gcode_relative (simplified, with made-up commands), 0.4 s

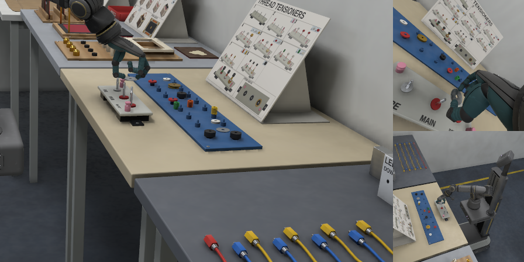R 438 -14 76, 4 0 -100, 98 -20 4, 14, tips 14 21 90, 14 57 92, 6 37 56. Base. Camera 35 -1536 470, 34 89 -31, 94 -33 8

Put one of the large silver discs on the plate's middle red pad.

G91 G1 X-6.9 Y10.0 Z-5.7 A0.0 B0.0 C0.0 S0.0
